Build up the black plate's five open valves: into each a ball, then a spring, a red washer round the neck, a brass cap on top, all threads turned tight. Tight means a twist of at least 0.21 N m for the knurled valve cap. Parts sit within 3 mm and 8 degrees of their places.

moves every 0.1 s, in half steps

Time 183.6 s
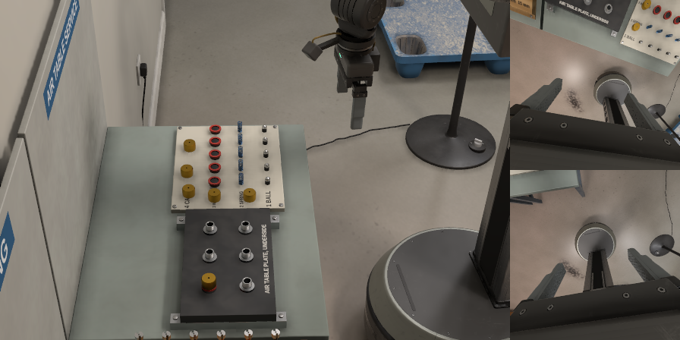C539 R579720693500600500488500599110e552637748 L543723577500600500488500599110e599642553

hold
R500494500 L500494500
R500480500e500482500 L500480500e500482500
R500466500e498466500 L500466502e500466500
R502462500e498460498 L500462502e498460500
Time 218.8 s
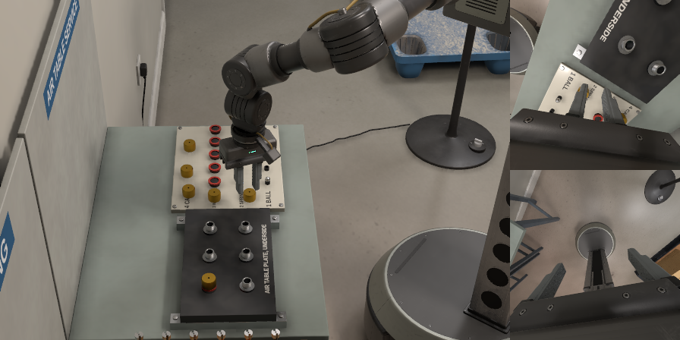C539 R606713747500600500561500579110e625630804 L497788597499600499407499464026e542684574

L547506598
L545516594
L539528582
L527540560
L518550536
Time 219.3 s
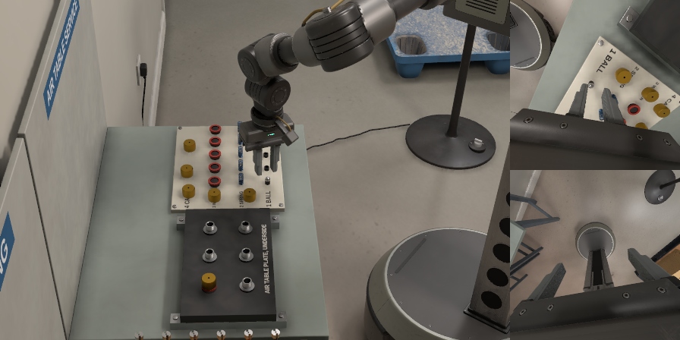C539 R606713747500600500561500579110e625630804 L506794618500600500407500464026e537686579

L508548516
L504536506e484504516
L502520500e492502510
Le498500502
hold
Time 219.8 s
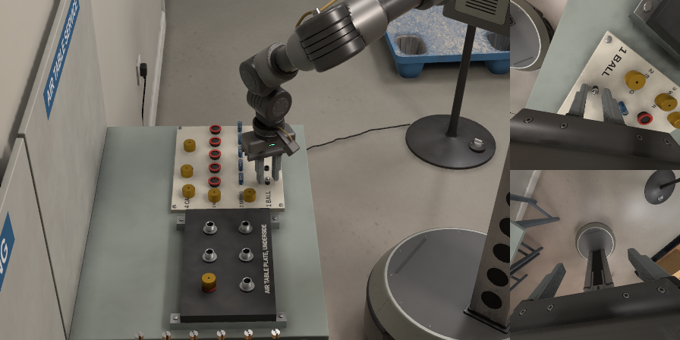C539 R606713747500600500561500579110e626630804 L507801619500600500407500464026e533689583

hold
L500500500
L500500500500500500483
L500500500
hold
hold
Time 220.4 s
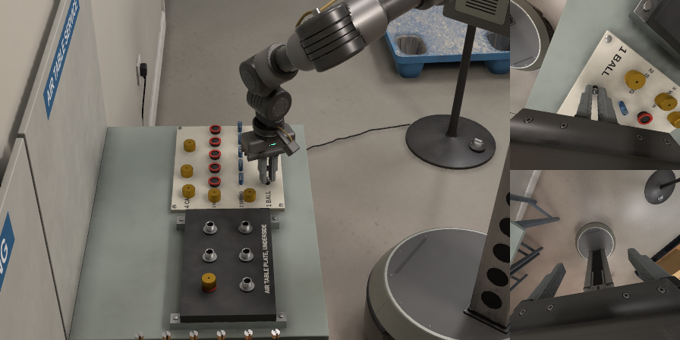C539 R606713747500600500561500579110e626630804 L507801619500600500407500464011e533689583

hold
hold
L500490500
L500474500
L498456492
L498444478
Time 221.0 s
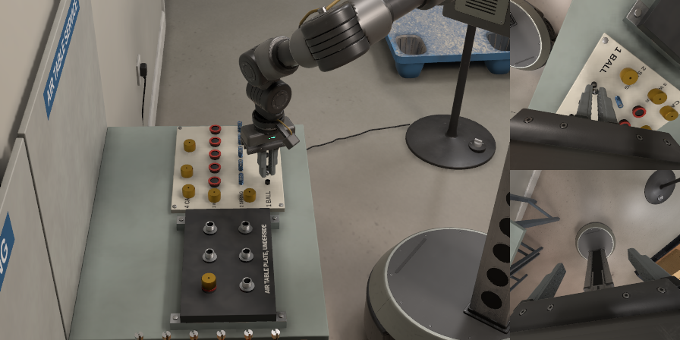C539 R606713747500600500561500579110e626630804 L507795618500600500407500464011e535687581

L494444452
L491454424
L487468402
L485484390
L483494388
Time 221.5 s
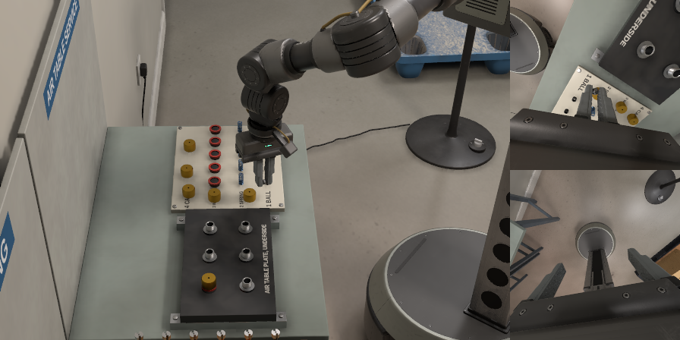C539 R606713747500600500561500579110e626630804 L504786595500600500407500464011e547683570

L483498386
L483498386
L485500386e514500492
L483500388e506506498
L483500388
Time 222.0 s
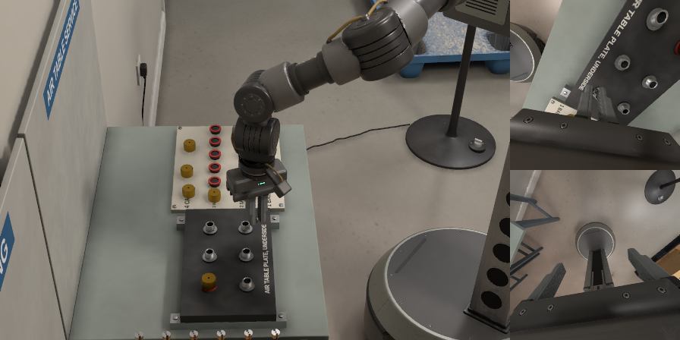C539 R606713747500600500561500579110e626630804 L500786565500600500407500464011e552682566

L483500386
L485500388
L485500394
L485500404
L489498426
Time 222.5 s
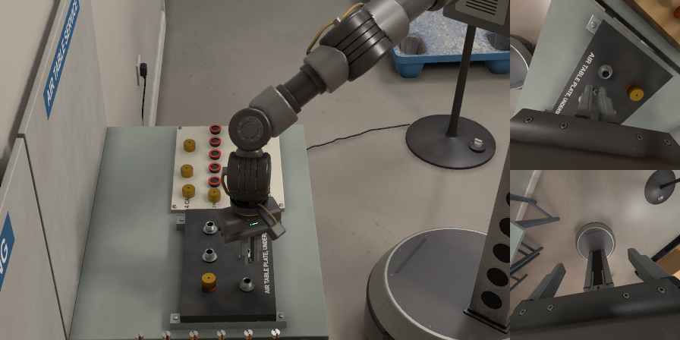C539 R606713747500600500561500579110e626630804 L496786537500600500407500465011e543686573

L493498448
L496500470
L498500488
hold
hold
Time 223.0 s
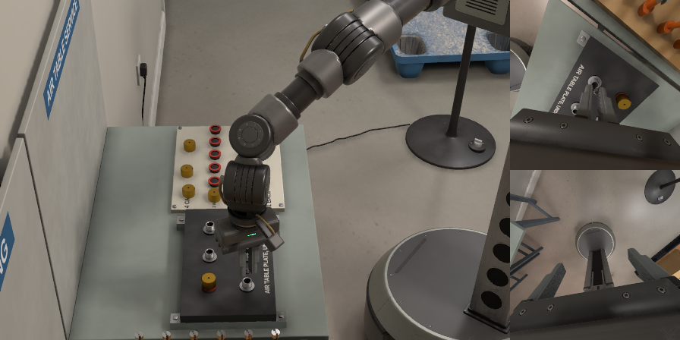C539 R606713747500600500561500579110e626630804 L495786532500600500407500464011e540690576

hold
hold
L500512500
L500522502
L500524504
L500518502
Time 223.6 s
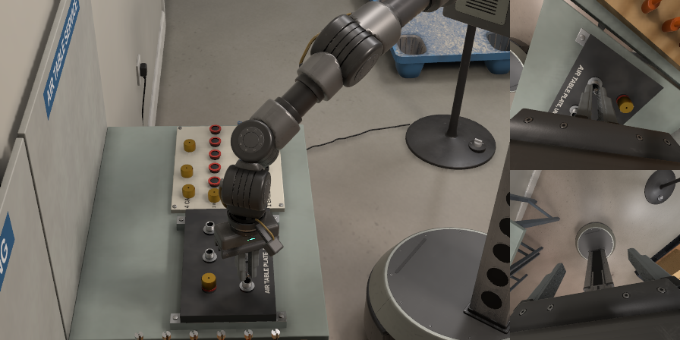C539 R606713747500600500561500579110e626630804 L495789532500600500407500464011e540692577

L500512500
L500508500
hold
L502500500
hold
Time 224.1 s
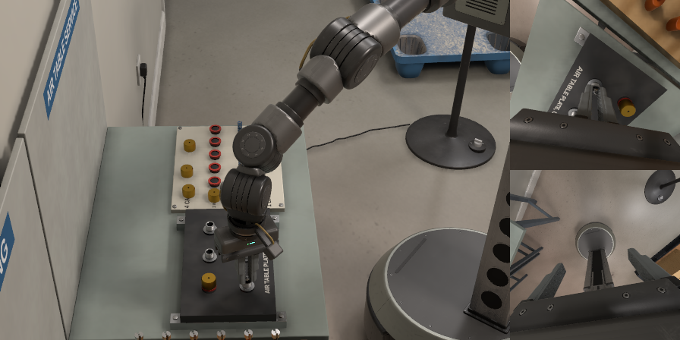C539 R606713747500600500561500579110e626630804 L495791532500600500407500464011e540693577

hold
L500500500500500500515
hold
hold
hold
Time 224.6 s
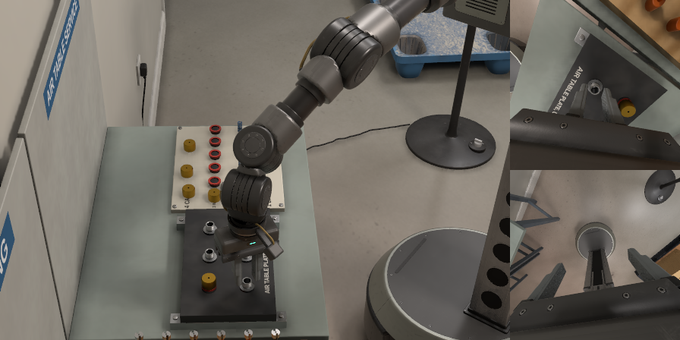C539 R606713747500600500561500579110e626630804 L495791532500600500407500464026e540693577

L500496502
L498486502
L500478508
L500480528
L501488552
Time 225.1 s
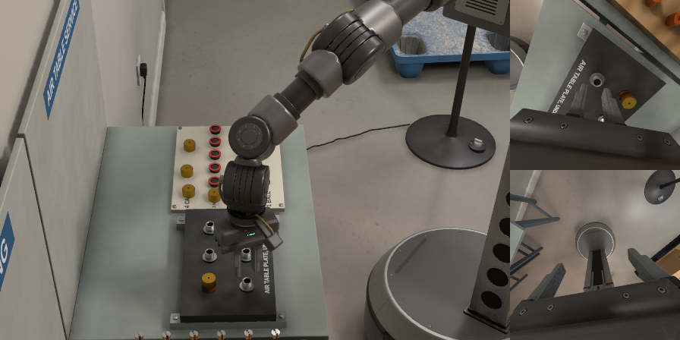C539 R606713747500600500561500579110e626630804 L495788536500600500407500464026e540690576

L501496580
L501498598
L497498608
L497498610
L499498612
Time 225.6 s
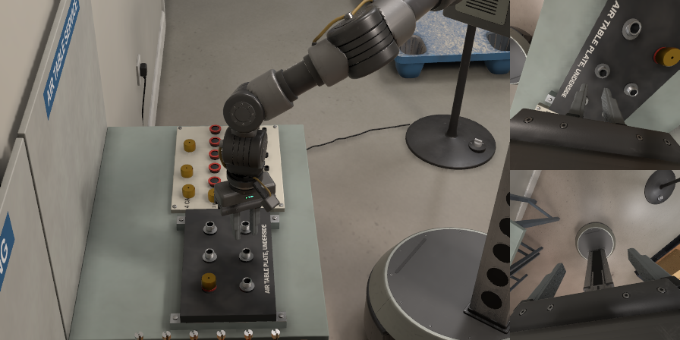C539 R606713747500600500561500579110e626630804 L494787563500600500407500464026e546684571

L499500612
L497500612
L497500610
L497500614
L499500610
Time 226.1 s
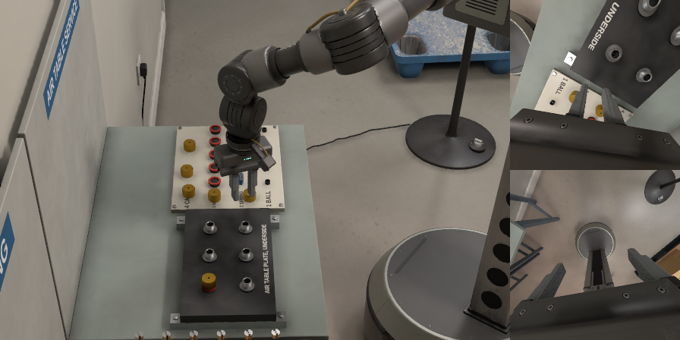C539 R606713747500600500561500579110e626630804 L493787592500600500407500464026e542684574

L499500612
L499500610
L499500610
L499500612
L497500612
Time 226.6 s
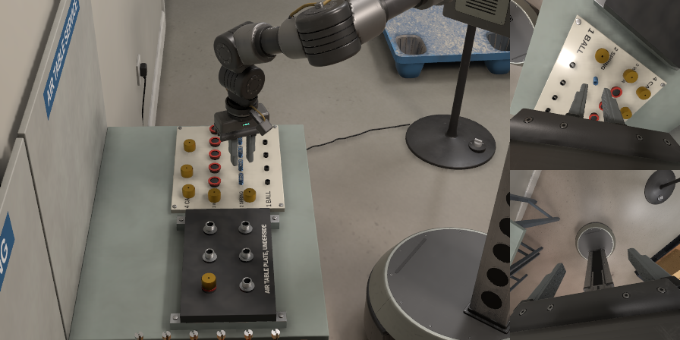C539 R606713747500600500561500579110e626630804 L493787621500600500407500464026e532687584

L497500612e451508566
L499502612e451506572
L499502612
L499506610
L497508610
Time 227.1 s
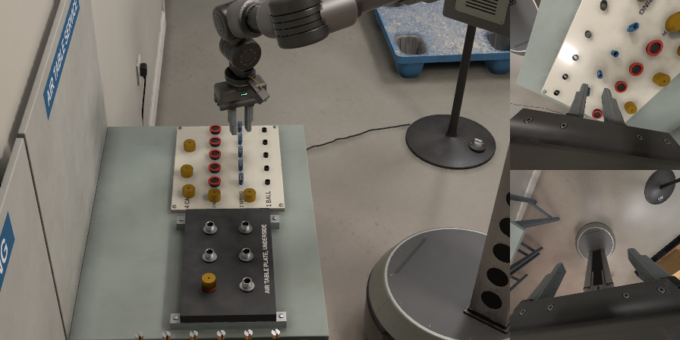C539 R606713747500600500561500579110e626630804 L492789651500600500407500464026e520689603

L499514602
L499520590
L499528564
L500534538
L500532516
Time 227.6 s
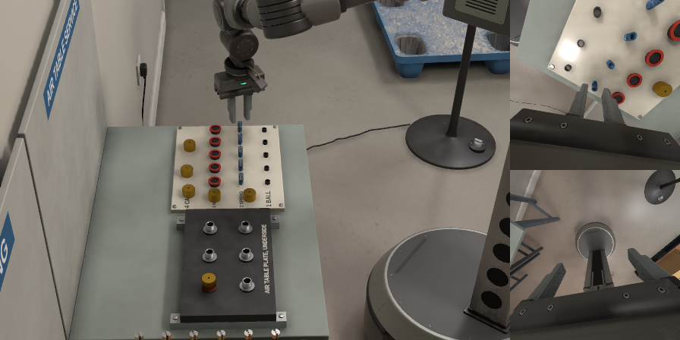C539 R606713747500600500561500579110e626630804 L491795669500600500407500464026e514695621

L500526502
L500514500
hold
hold
hold
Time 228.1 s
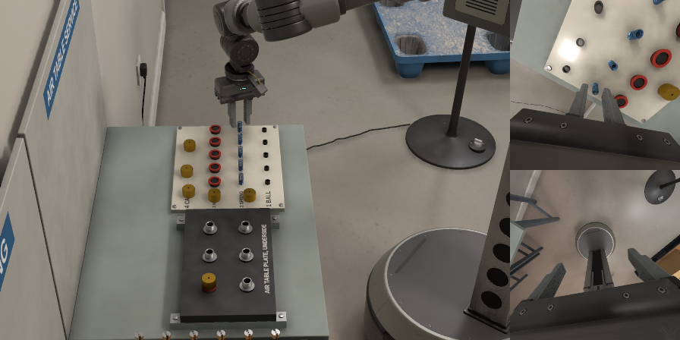C539 R606713747500600500561500579110e626630804 L491798669500600500407500464026e514697622

L500500498500500500483
hold
hold
hold
L500496502
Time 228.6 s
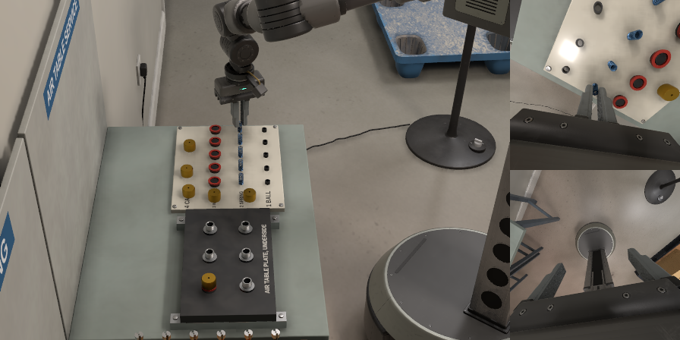C539 R606713747500600500561500579110e626630804 L491798668500600500407500464010e514697622

L500484502
L500468498
L502454482
L502446464
L503450436
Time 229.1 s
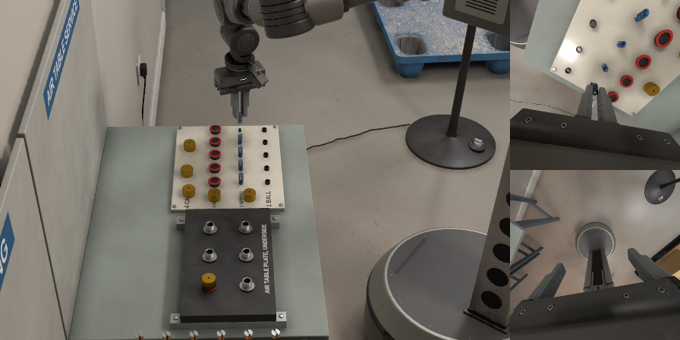C539 R606713747500600500561500579110e626630804 L491788663500600500407500464010e515692616

L503460412
L503474396
L503482390
L503490388
L503494390
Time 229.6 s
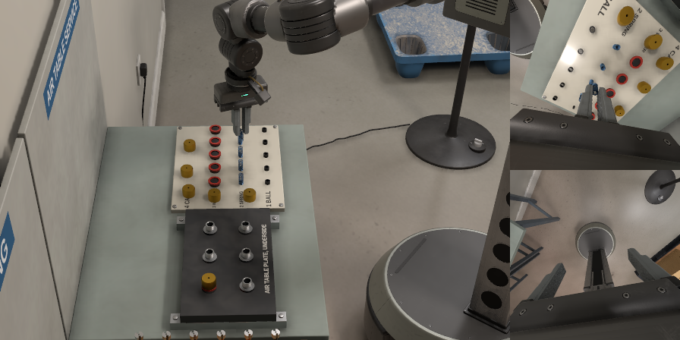C539 R606713747500600500561500579110e626630804 L492782636500600500407500464010e524687594

L503498390
L503498388
L503500390
L503500390
L505500388
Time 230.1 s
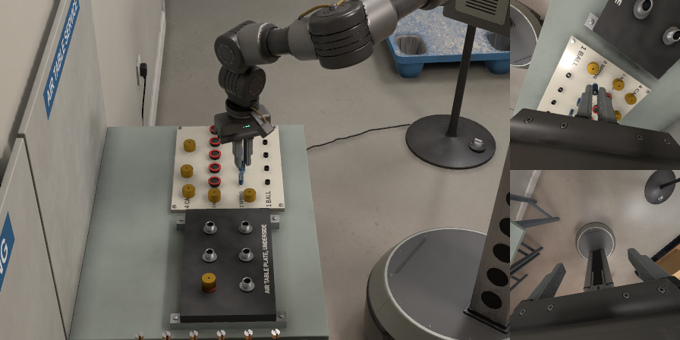C539 R606713747500600500561500579110e626630804 L493782606500600500407500464010e537684578

L503498388
L503498390
L503500392
L503504404
L503508418
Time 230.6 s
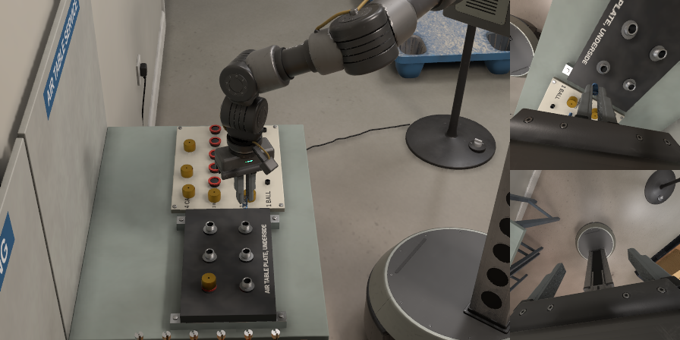C539 R606713747500600500561500579110e626630804 L495783579500600500407500464010e546682570

L501512446
L500514468
L500510488
hold
hold
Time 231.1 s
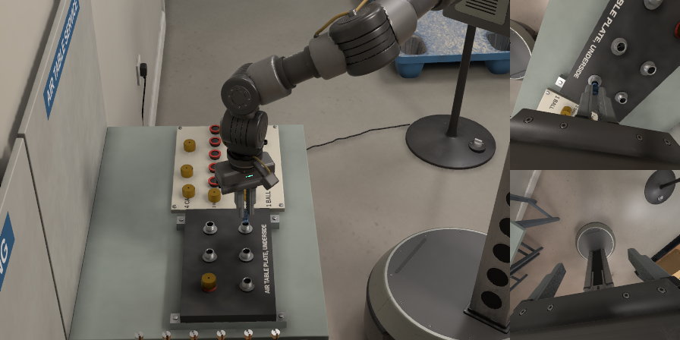C539 R606713747500600500561500579110e626630804 L495785572500600500407500464010e547682570

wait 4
L500500502
hold
hold
hold
L500502500
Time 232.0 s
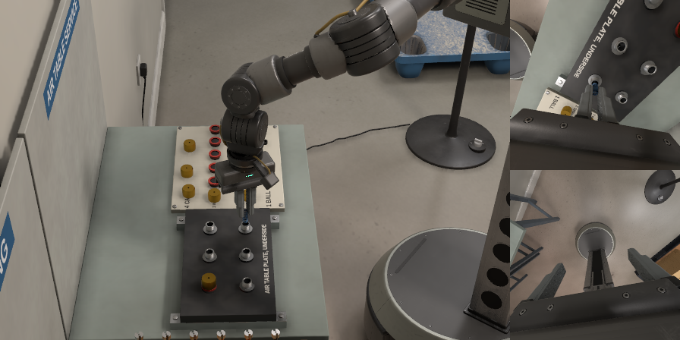C539 R606713747500600500561500579110e626630804 L495785573500600500407500464010e547682570

L500506500
L502510500
L502512500
L500512502
L500510502
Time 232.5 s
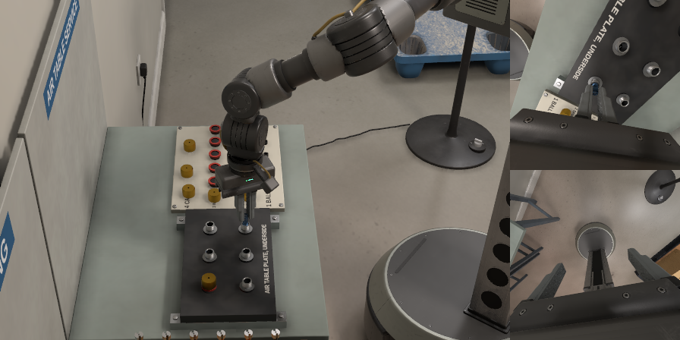C539 R606713747500600500561500579110e626630804 L495788573500600500407500464010e546683571

L500510500
L500512500
L500512500
L502510500
L500508500
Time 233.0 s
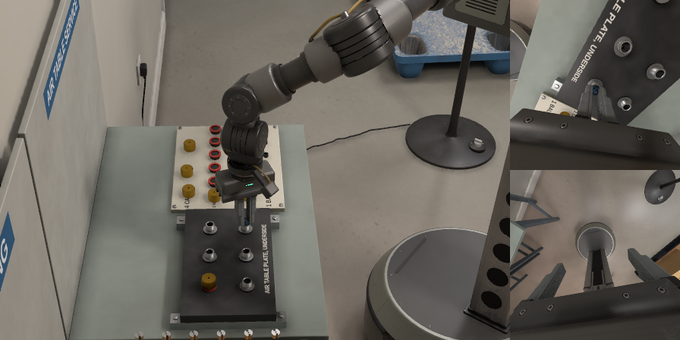C539 R606713747500600500561500579110e626630804 L495791573500600500407500464010e544684572

hold
hold
hold
L502498500500500500516
hold
L500500500
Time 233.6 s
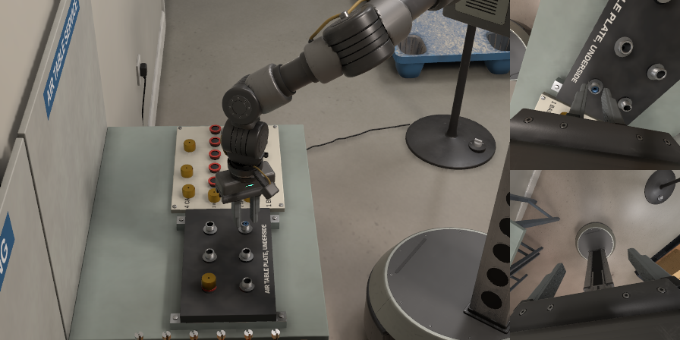C539 R606713747500600500561500579110e626630804 L495791573500600500407500464026e544684572

hold
L500494502
L500482506
L500478522
L500484544
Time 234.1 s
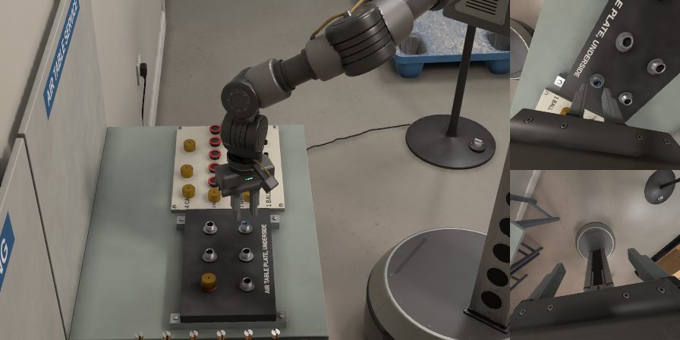C539 R606713747500600500561500579110e626630804 L494788576500600500407500464026e545683571

L499492572
L497496598
L497498612
L497500618
L497500618
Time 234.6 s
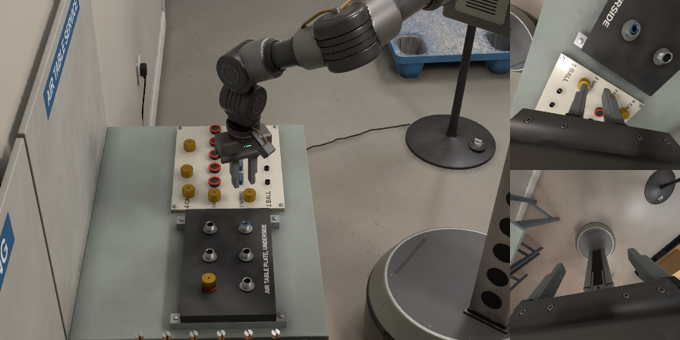C539 R606713747500600500561500579110e626630804 L494787603500600500407500464026e540685576

L497500616
L497500616
L497502616
L497504618e449512567
L497506618
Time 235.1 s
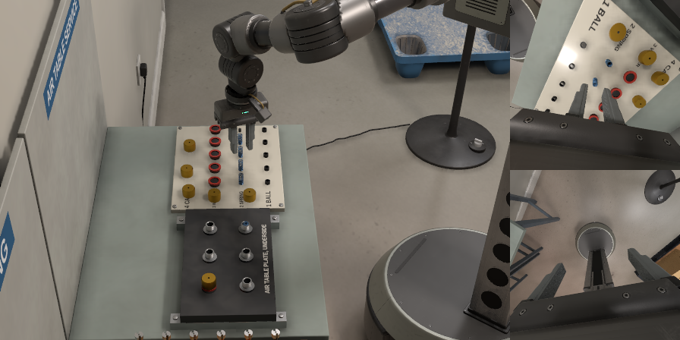C539 R606713747500600500561500579110e626630804 L492788633500600500407500464026e527689591

L497508612
L499516606
L499524588
L499532560
L500534532
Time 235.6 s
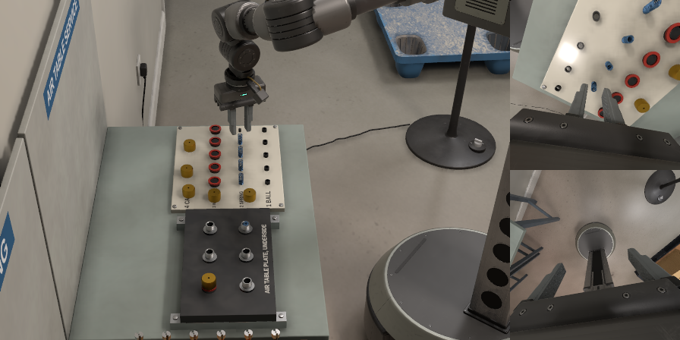C539 R606713747500600500561500579110e626630804 L492794656500600500407500464026e518694609

L500532512
L500522500
L500510498
hold
hold
hold
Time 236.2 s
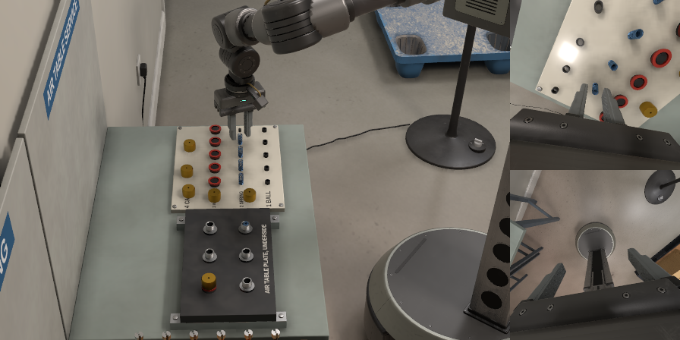C539 R606713747500600500561500579110e626630804 L492798656500600500407500464026e517697611

hold
hold
hold
hold
L500498500500500500483
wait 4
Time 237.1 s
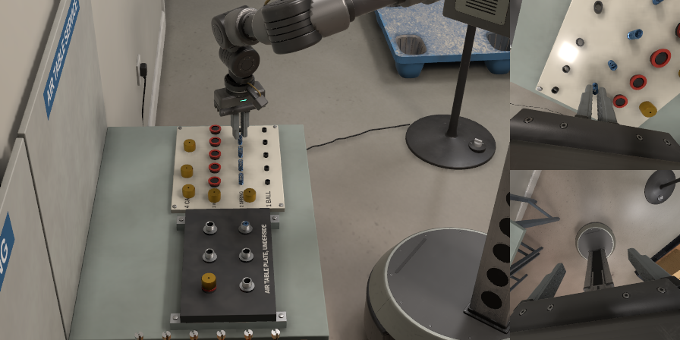C539 R606713747500600500561500579110e626630804 L491798656500600500407500464010e517697611

L502500500
L502492500
L500476498
L498458490
L496448476
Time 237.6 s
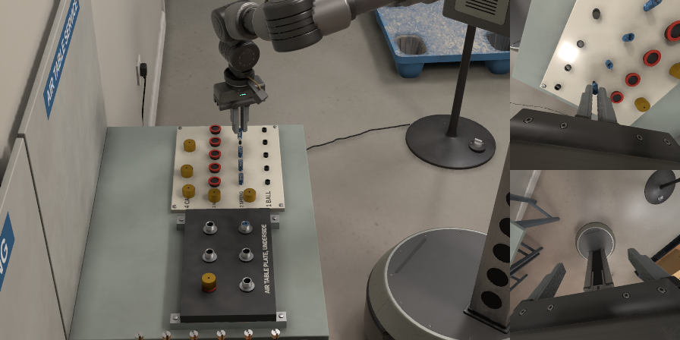C539 R606713747500600500561500579110e626630804 L491792655500600500407500464010e518695609

L492448452
L485454424
L483468402
L481480394
L479486390
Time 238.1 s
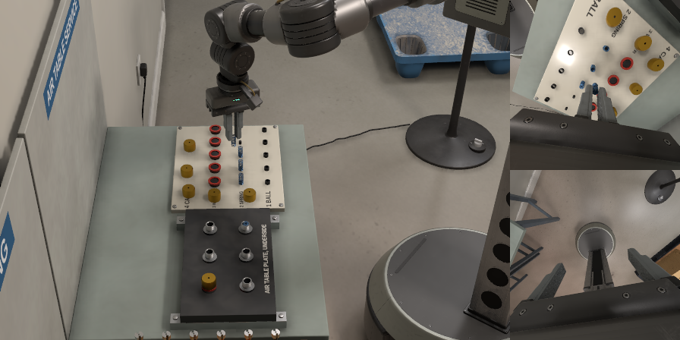C539 R606713747500600500561500579110e626630804 L487783632500600500407500464010e525688594

L479492390
L479496392
L479498390
L479498390
L479500388
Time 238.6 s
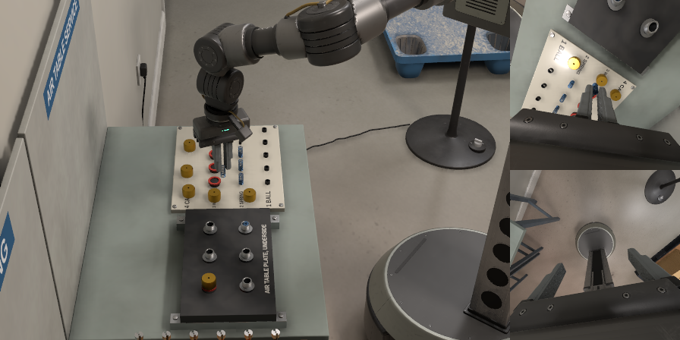C539 R606713747500600500561500579110e626630804 L482782603500600500407500464010e532686584

L479500390
L479500390
L481502400
L483504410
L487510432
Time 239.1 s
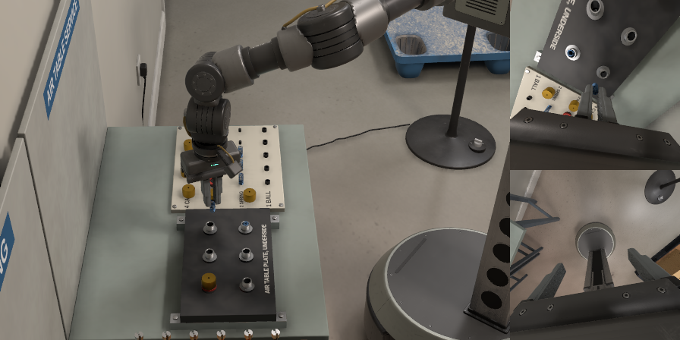C539 R606713747500600500561500579110e626630804 L477783576500600500407501464010e533688583

L490514460
L496514480
hold
L500502498
hold
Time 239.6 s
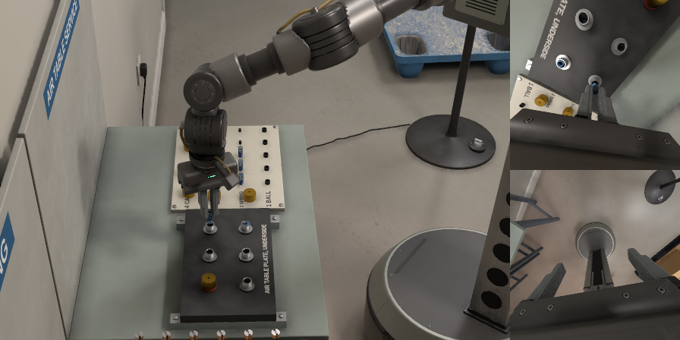C539 R606713747500600500561500579110e626630804 L476785572500600500407500464010e531690586

hold
L500502500
L500506500
L502510500
L502510500
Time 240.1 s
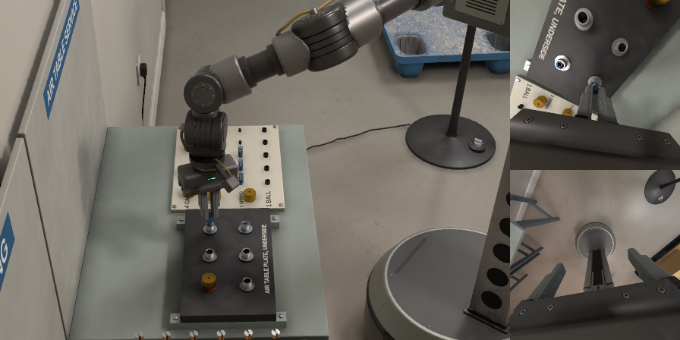C539 R606713747500600500561500579110e626630804 L477787572500600500407500464010e531690586

L500510500e496496504
L500512500e498498504
L500512502
L502512502
L500510502
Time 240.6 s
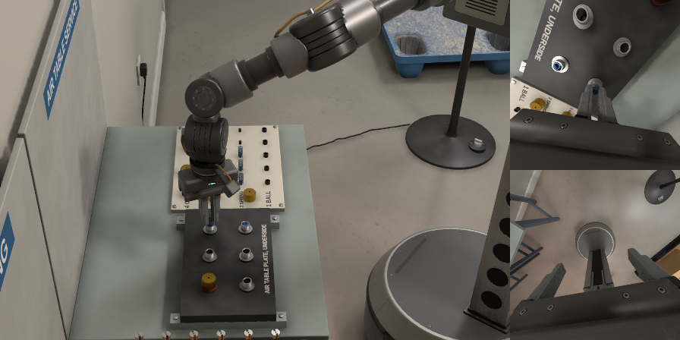C539 R606713747500600500561500579110e626630804 L477790572500600500407500464010e530691587

L500510500
L500508500
hold
hold
hold
L502500498500500500516
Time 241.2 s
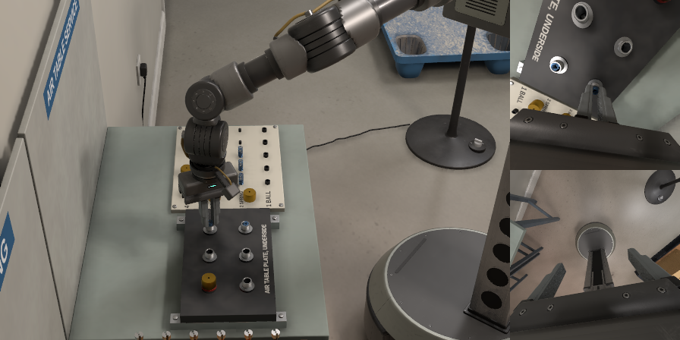C539 R606713747500600500561500579110e626630804 L476791572500600500407500464010e530692588

hold
L500500500
hold
L500496502
L502486502
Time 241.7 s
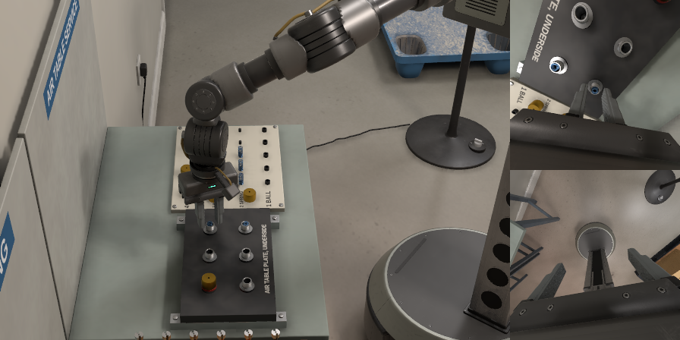C539 R606713747500600500561500579110e626630804 L476791572500600500407500464026e530692588

L502478506
L506482524
L512490546
L517494572
L519498590
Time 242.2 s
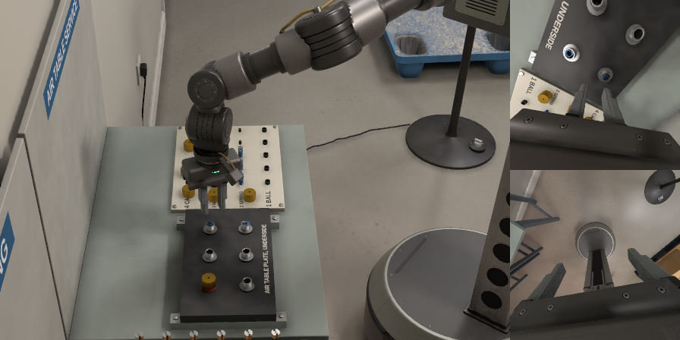C539 R606713747500600500561500579110e626630804 L479788581500600500407500464026e533688584

L521498602
L523498604
L525500606
L525500606
L525502604
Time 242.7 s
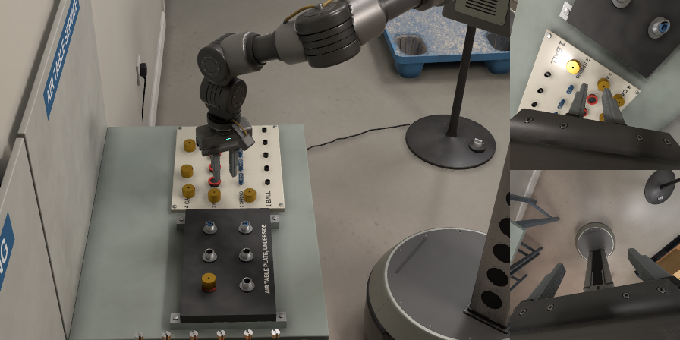C539 R606713747500600500561500579110e626630804 L484787608500600500407500464026e532688585

L523504604
L523508606
L523510602
L521514592e474510544
L519520580e474510546
